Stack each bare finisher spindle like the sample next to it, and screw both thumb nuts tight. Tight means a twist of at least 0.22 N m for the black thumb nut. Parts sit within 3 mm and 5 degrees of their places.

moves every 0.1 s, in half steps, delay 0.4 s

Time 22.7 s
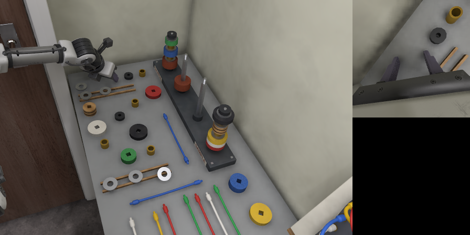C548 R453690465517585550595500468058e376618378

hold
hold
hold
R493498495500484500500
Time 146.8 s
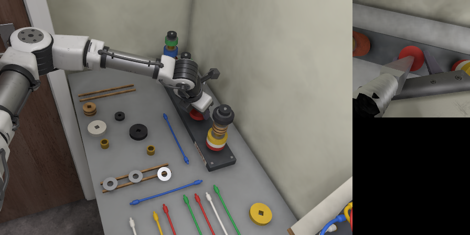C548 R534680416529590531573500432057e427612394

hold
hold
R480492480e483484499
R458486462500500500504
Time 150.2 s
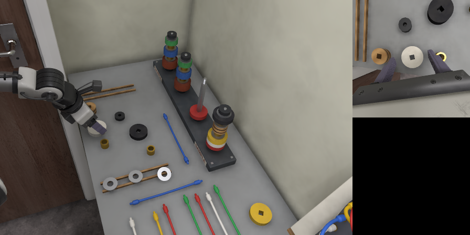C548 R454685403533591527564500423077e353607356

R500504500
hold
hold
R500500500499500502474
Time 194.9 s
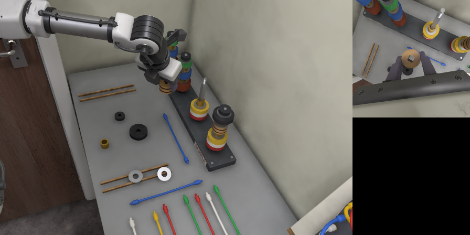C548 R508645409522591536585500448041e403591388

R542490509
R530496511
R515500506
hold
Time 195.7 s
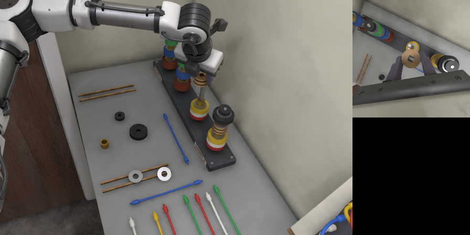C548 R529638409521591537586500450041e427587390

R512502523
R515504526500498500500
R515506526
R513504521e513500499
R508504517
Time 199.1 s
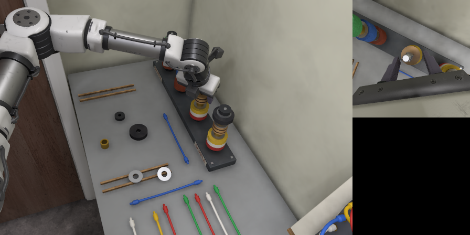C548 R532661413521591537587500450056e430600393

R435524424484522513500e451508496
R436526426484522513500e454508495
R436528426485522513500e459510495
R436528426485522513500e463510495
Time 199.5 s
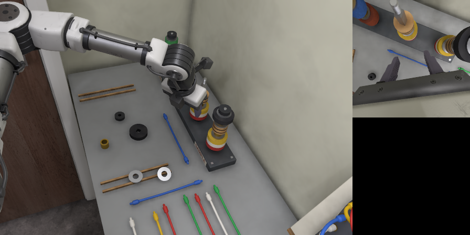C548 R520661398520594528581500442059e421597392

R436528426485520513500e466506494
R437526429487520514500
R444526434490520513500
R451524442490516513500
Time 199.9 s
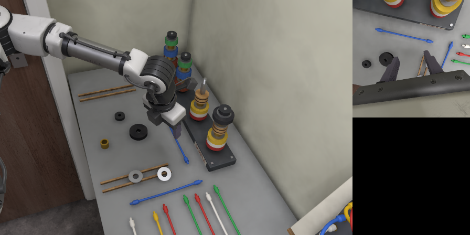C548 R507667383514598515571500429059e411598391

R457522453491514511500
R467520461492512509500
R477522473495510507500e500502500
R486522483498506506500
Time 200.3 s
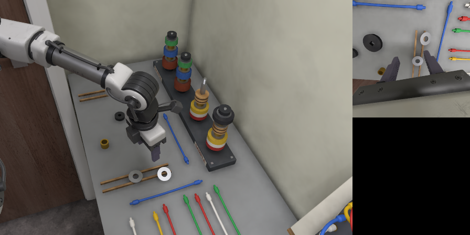C548 R494672368507600505560500420059e405600390

R494512493
hold
hold
hold
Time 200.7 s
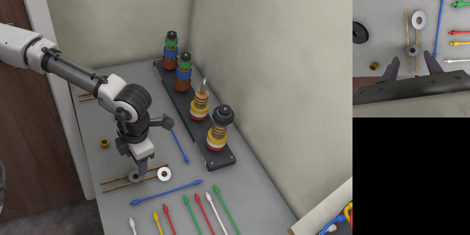C548 R487676361501600500553500415059e403602390

hold
R501524498
R501546498
R501552498500502500500
R500544500
R500530500
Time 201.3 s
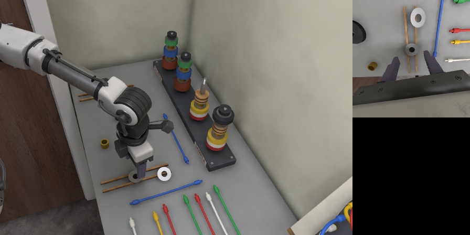C548 R487677360500600500553500415059e403602390

R500518500
R500510500
R500506500
R500504500
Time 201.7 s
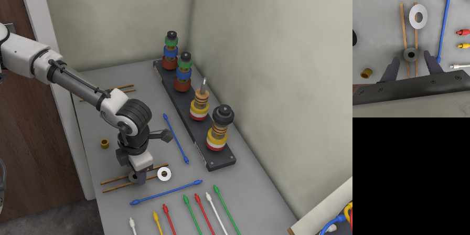C548 R487687360500600500552500415059e405608391

hold
hold
R500500500500500500469
hold
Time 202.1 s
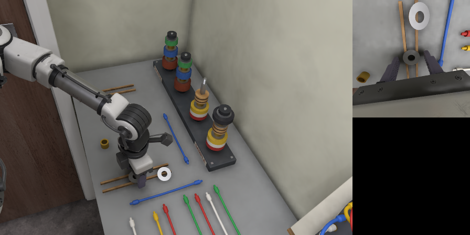C548 R487690360500600500552500415059e405609391

hold
hold
hold
hold
hold
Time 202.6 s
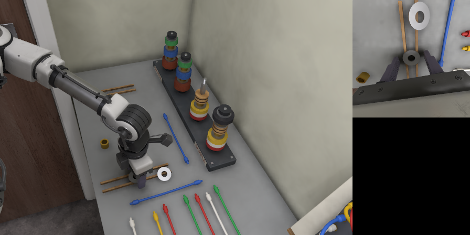C548 R487690360500600500552500415053e405610391

hold
R503472503
R509442510e494464498
R522426529500498500500e503456497
R536422548e509462500
R546426564e519470502
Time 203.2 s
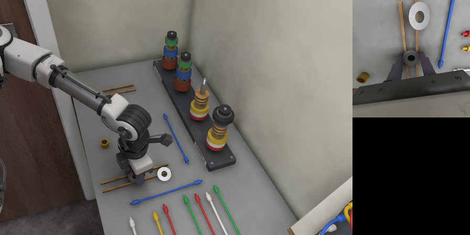C548 R487690360500600500552500415039e405610391

R551432572e532474503
R552438575500498500500e536474503
R554438576e538478503
R554438576e542480503
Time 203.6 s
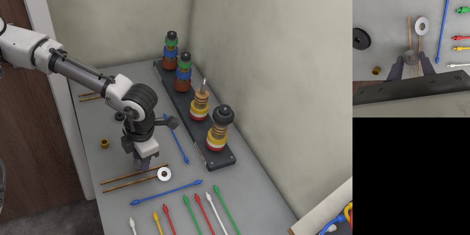C548 R491676366500600500553500415039e406602391

R554438576500498500500e545480502
R553438578e552480501
R552440575e553482499
R551446568e555484498
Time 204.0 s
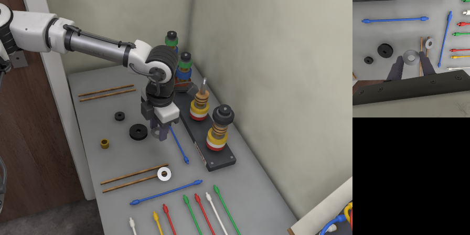C548 R503662381500600500553500415039e413597391

R549454563503498499500e556486496
R544468554e556492496
R540480544e548496495
R532490531
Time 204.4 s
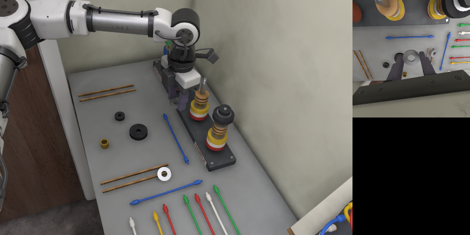C548 R514649398499600499554499416039e424593392

R525494522
R514498513
hold
hold
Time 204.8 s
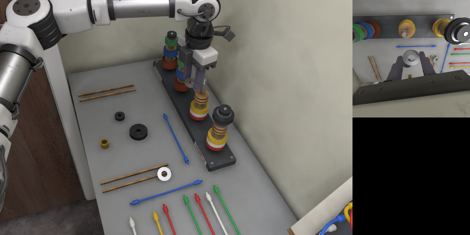C548 R524642409500600500555500416039e436591391

hold
R508502506
R517502512
R522504514
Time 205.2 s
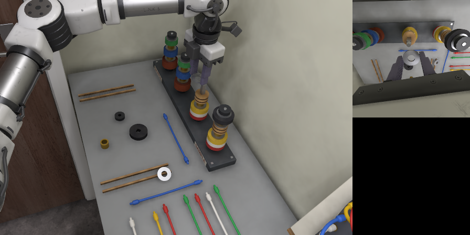C548 R528641412500600500555500416039e440591390

R521504511
R518504510
R512504507
R506508507
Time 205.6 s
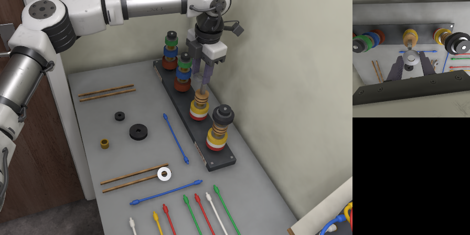C548 R530641414500600500555500416039e442592390

R503512503
R500518500e499504502
R501526498e495508502
R500528500e497510503
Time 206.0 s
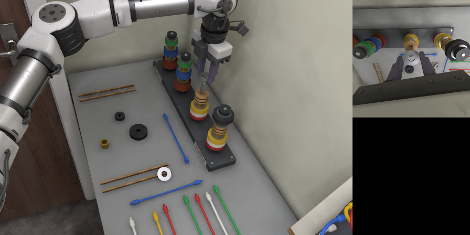C548 R533642416500600500555500416039e447593389

R500532500e498512504
R500548500e496522505
R500562500e495530507
R500548500
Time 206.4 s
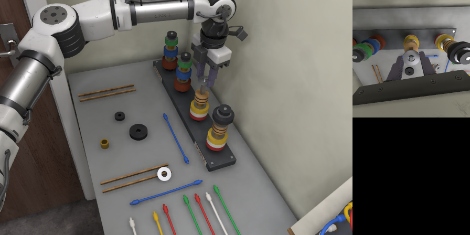C548 R533647416500600500555500416039e447594390

R500522500500500500515
hold
hold
hold
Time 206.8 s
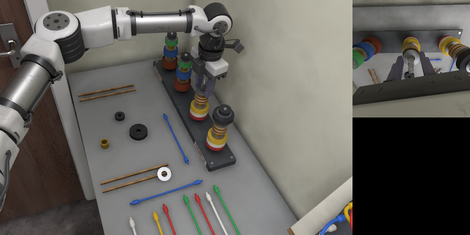C548 R533658416500600500555500416039e447599391

hold
hold
hold
hold
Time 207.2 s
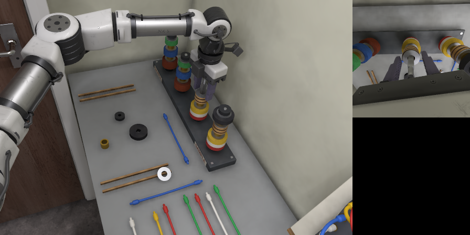C548 R533659416500600500555500416054e446600391

R498472499
R494444498498500499489
R472432490502500496500e463462499
R446442479502500494500e431458503
R424478469504500495500
R411516464502502494500
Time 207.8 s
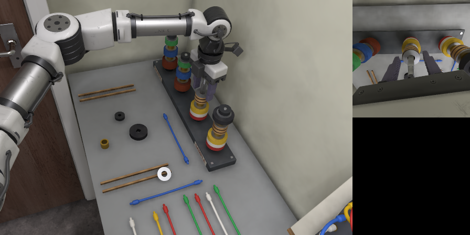C548 R533657416500600500555500416054e446600391

R407540462502502494500
R407546462502502494500e385516494
R407546462502502494500e393512486
R407546462502500494500e391516479
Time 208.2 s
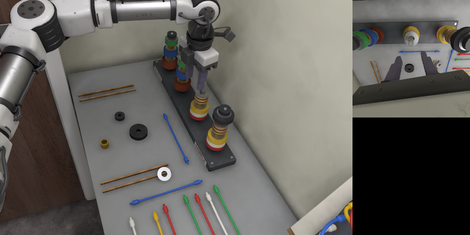C548 R523646412503600502555500416043e433593391

R407546462502500494500e394524473
R407548462502500494500e397522466
R407546464504502495500
R409546465504502495500
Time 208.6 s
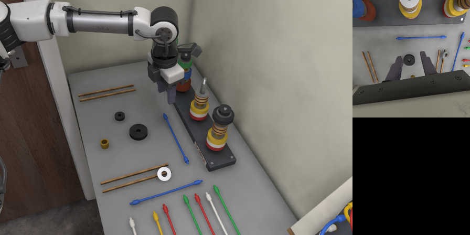C548 R503655404508600505554500416043e409596390

R415544465502502494500
R422540468502500494500e415522444
R435536474502500496500e433514449
R448532480
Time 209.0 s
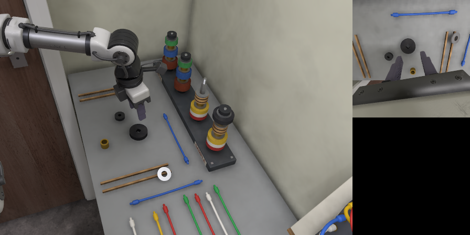C548 R484665396512599508553500415043e387600383

R465530485501502498500
R480526491
R490516498
hold
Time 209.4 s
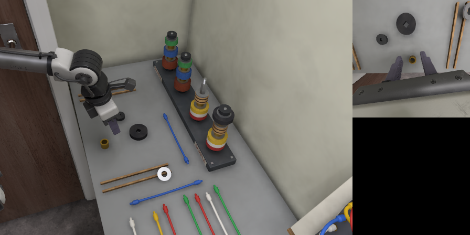C548 R467673389517598510553500415043e368606372

R500500500
hold
R500504500
R500522500503500499500
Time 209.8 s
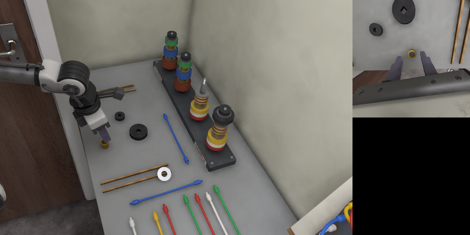C548 R462678387518598510552499415043e363609368

R503542499
R503548499
R500544500
R500530500
R500518500
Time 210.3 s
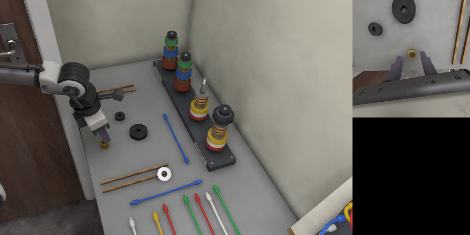C548 R462680387518598511552500415043e363610368

R500510500
R500508500
hold
hold
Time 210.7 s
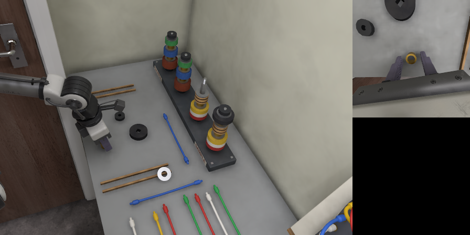C548 R462689387518598511552500415043e363615368

R500500500500500500475
hold
hold
hold
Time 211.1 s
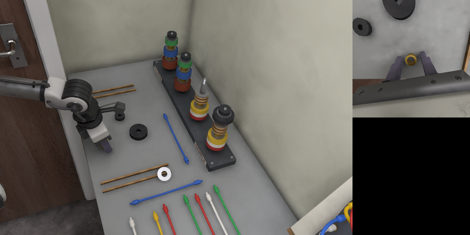C548 R462691387518598511552500415043e364616368

hold
hold
hold
R500498500500500500492
hold
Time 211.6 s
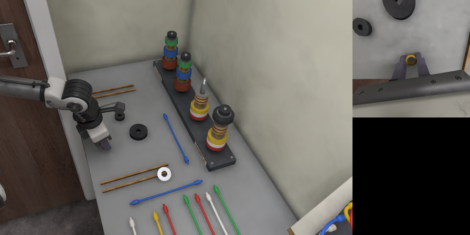C548 R462691387518598511552500415024e364616368

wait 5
R504474502
R511448505
R530432511500498500500
R552426520e544460539
R569430526e565462550
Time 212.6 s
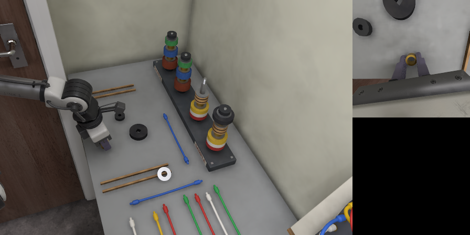C548 R462691387518598511552500415024e364616368

R579436530e575468552
R583440530500498500500e579472549
R582440531e581470544
R582442531e577474538
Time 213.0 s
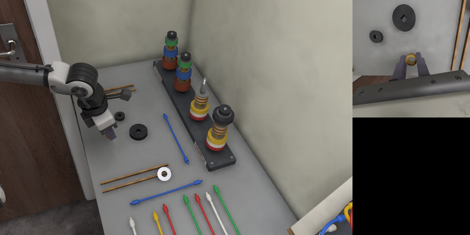C548 R468678390518598511553500415024e369609373

R582442531e580474532
R585442530501498498500e579476528
R582442531e582474522
R582442531e582472518
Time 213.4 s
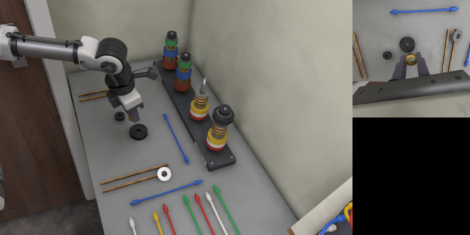C548 R485664396517598511554500416024e385602383

R580444531e581474514
R577452529e577480509
R567460527500498500500e574486506
R559472526e562490503
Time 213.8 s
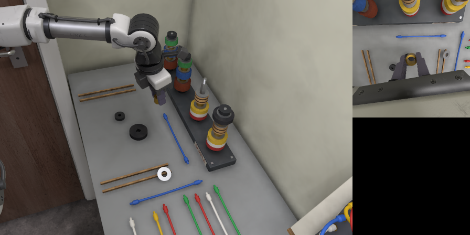C548 R503652402517598511554500416024e403597389

R550482522e552494501
R539490517e539498500
R527496514e524500500
R514498508
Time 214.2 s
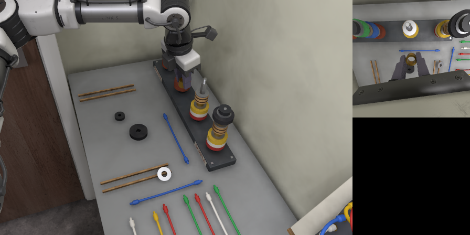C548 R519642409517598511555500416024e420593391

hold
hold
hold
R507500505
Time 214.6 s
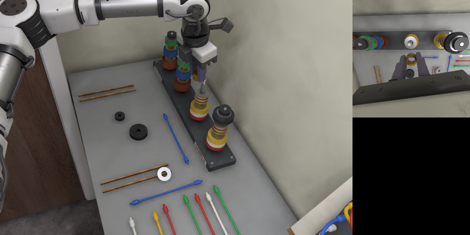C548 R528639412517598511555500417024e429592391

R515502511
R520506513
R520508513
R515506511
